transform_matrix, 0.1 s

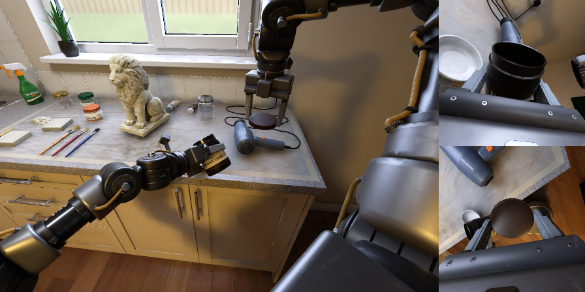R 422 -455 217, 0 0 -100, -92 -39 0, 79. L 516 -341 92, 16 -95 -28, -64 -31 70, 81. Camera 119 -55 478, 63 -50 -59, -62 -78 0
right matrix: 0.391 -0.921 0.001 0.422 -0.921 -0.391 0.000 -0.455 0.000 -0.001 -1.000 0.217; gripper: 0.079
left matrix: 0.751 -0.642 0.158 0.516 -0.069 -0.314 -0.947 -0.341 0.657 0.700 -0.280 0.092; gripper: 0.081

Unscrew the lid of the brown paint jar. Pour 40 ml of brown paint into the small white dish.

right matrix: 0.390 -0.921 0.001 0.421 -0.921 -0.390 0.000 -0.455 0.001 -0.001 -1.000 0.218; gripper: 0.069
left matrix: 0.844 -0.524 0.115 0.515 -0.059 -0.303 -0.951 -0.341 0.533 0.796 -0.286 0.092; gripper: 0.071
